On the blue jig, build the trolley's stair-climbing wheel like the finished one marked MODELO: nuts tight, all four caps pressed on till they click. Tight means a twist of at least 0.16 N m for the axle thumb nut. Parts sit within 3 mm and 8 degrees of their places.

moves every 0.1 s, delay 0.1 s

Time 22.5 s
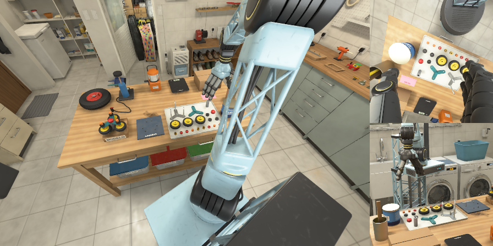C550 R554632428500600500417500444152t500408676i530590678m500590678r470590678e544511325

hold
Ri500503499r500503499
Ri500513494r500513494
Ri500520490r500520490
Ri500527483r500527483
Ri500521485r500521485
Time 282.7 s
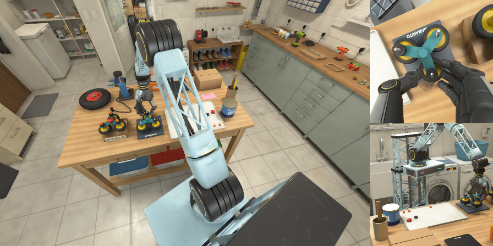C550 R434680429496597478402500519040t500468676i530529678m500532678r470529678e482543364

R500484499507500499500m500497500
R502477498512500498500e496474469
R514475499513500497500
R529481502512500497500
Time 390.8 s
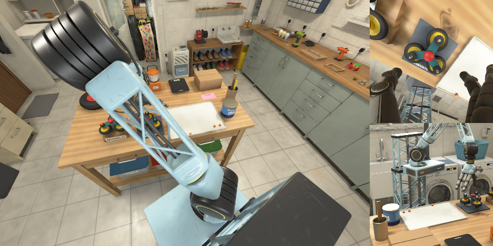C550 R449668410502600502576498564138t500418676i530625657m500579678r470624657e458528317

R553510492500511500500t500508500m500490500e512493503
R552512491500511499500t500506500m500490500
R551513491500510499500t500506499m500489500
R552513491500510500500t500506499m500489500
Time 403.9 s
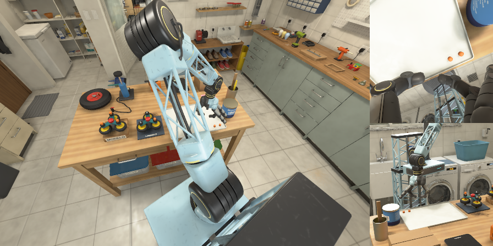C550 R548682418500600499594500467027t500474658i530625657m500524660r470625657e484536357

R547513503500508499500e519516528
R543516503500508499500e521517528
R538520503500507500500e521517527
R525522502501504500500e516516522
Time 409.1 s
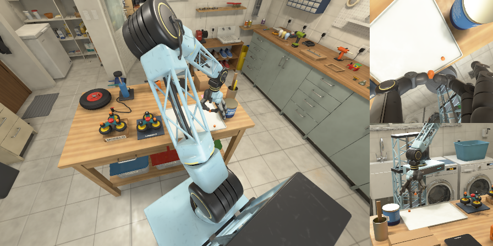C550 R539669421501600500593499463009t500481658i530599674m500514660r470599674e479532349

R446499504500496501500e475501482
R447500503500496500500i500497501r500497501e475503483
R446501503500496500500e477503484
R447501504500496501500
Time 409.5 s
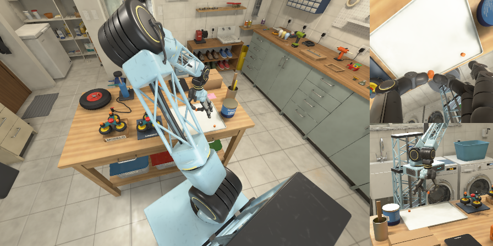C550 R516669422501600500595499469009t500481658i530595676m500514660r470595676e468533340

R448501504500496501500
R448500504500496500500
R447500504500496500500
R447500503500496501500
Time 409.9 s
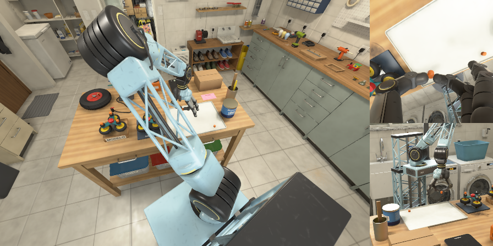C550 R493669424501600500597499475009t500481658i530595676m500514660r470595676e459535334

R448500504500496501500
R448501504500496501500e480511489
R447501504500496500500e480512490
R448500503500496500500e483510491
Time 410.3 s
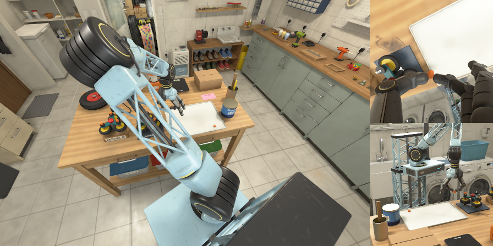C550 R470669426501600500598499481009t500481658i530595676m500514660r470595676e451539329

R450500504500496501500e484510493
R451501504500496501500
R453501503500497501500
R455501503500497501500
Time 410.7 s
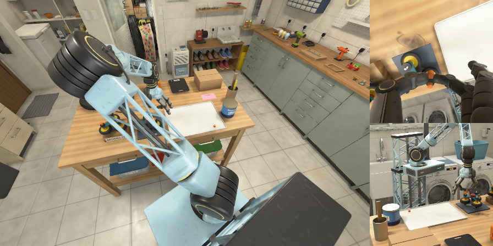C550 R448669428501600500599499486009t500481658i530595676m500514660r470595676e444544326

R462501503500497501500
R470502502500497500500
R481501501
hold
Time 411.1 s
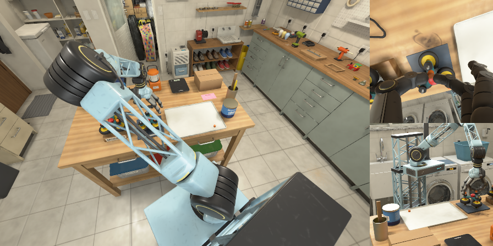C550 R435670429501600499599499490009t500481658i530595676m500514660r470595676e440548326

hold
hold
R500500500
hold
hold
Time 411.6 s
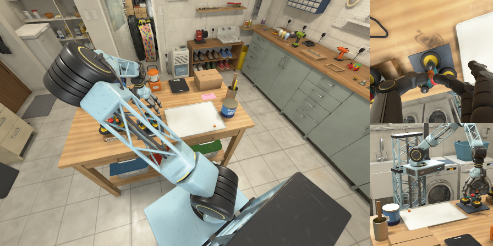C550 R434670429501600499599499490009t500481658i530595676m500514660r470595676e440548326

hold
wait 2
R500508499
R500515498
R500516498
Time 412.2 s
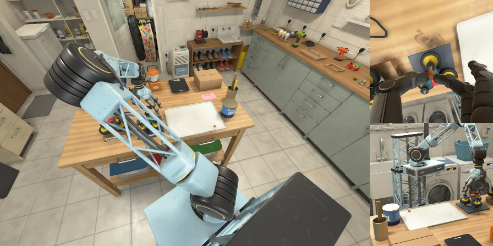C550 R434673428501600499599499490009t500481658i530595676m500514660r470595676e439549327

R500513499
R500510500
R500509500e496506501
R500506500e496504500
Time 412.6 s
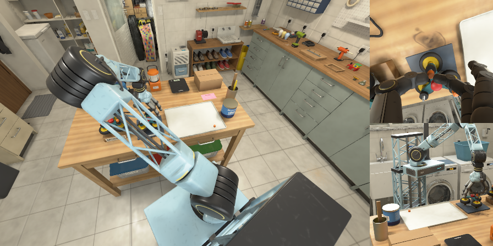C550 R434678428501600499599499490009t500481658i530595676m500514660r470595676e438552328

Re499501500
hold
hold
R500501500t500507497i500501500m500490495r500502499
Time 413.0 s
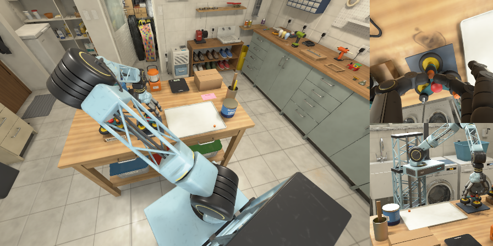C550 R434679428501600500599499490009t500481658i530595676m500514660r470595676e437552328

R500502500t500510494i500503499m500484491r500504498
R500503500t500513493i500502499m500480488r500502499
R500504500i500499500
R500506500i500498501r500498501
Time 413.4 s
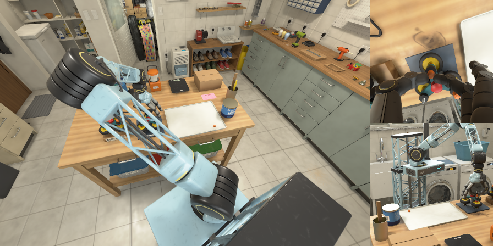C550 R434679429500600500599500490009t500482658i530596675m500514660r470597675e437552328

R500508500500500500500
R500510500
R500512500
R500514500
R500515499
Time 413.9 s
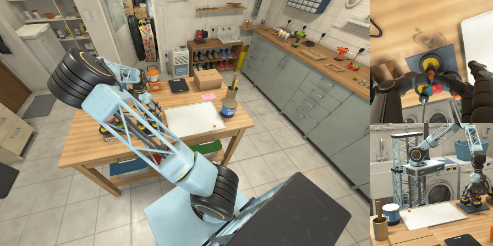C550 R434680429500600500599500490010t500482657i530595676m500515658r470596676e437552329

R501517499
R501518499
R500518499
hold
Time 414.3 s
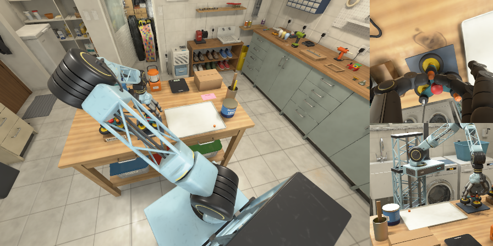C550 R434680429500600501599500490010t500482655i530595676m500515657r470596676e437552329

hold
R501508499t500510497i500499500m500483494
R501501499t500503499i500499500m500494498
R500499499t500500499i500501500m500500499
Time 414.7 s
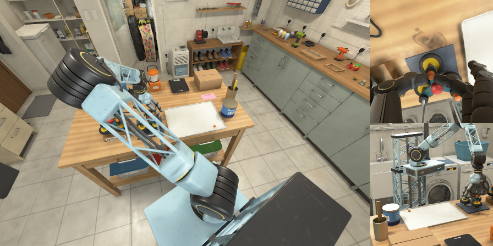C550 R434680428500600500599500490010t500481656i530594676m500515658r470596676e438552328

R500499500t500499499i500501500m500501499
R500498500
R501497500t500498500m500502500
R500497500t500496501i500509495m500505501r500510495
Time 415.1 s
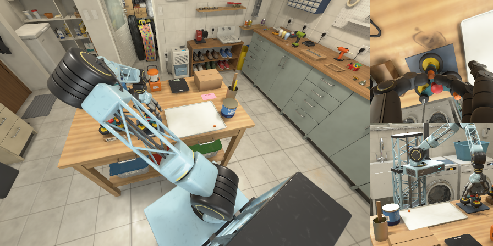C550 R434679428500600500599500490012t500480655i530596676m500516657r470596676e438552328

R500496500t500494502i500517491m500507502r500519489
R500487500t500494502i500517490m500507502r500520488
R504478500i500516489r500517488e504491492
R520478498i500511491m500503501r500511492
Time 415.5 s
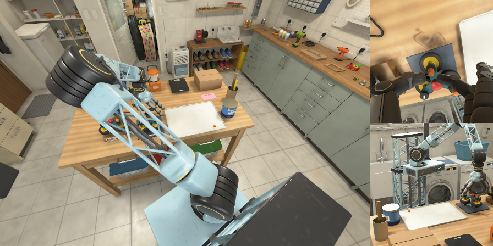C550 R435674428500600500599500490025t500475657i530614666m500523659r470616664e439549326

R538486496i500510492r500508494
R551494497
R555501496i500504497
R554505495
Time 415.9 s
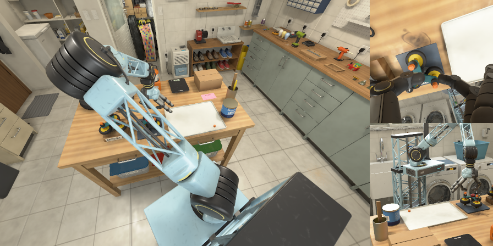C550 R455670427500600500599500490027t500473657i530624657m500524660r470624657e447541327

R554506495e516490510
R554506496e516492511
R554508495e517493513
R554508495e518494514
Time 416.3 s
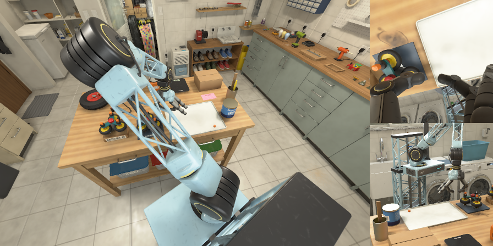C550 R478673424500600500599500490028t500473657i530624658m500524660r470624657e455537333

R554507495r500500499e519494515
R553507495e520495516
R553507496r500501499e521496517
R554507496r500503497e521497519
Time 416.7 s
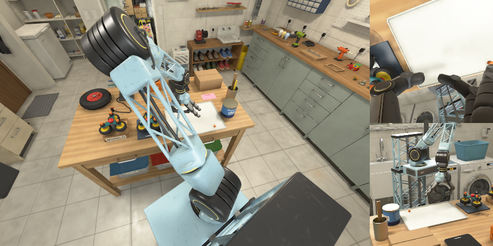C550 R502676422500600500599500490028t500473657i530624658m500524660r470621661e465535340

R554507495r500503497e522498519
R554508495r500505496e523499520
R553508495e524500520
R552508496e524502521
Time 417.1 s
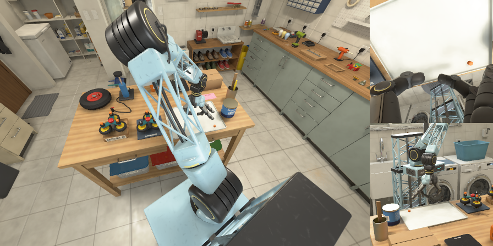C550 R525680420500600500599500490028t500473657i530624658m500524660r470622659e475534349

R551509496r500503497e525503521
R549511496e525505522
R546513496e524506522
R541516496r500503497e523509523
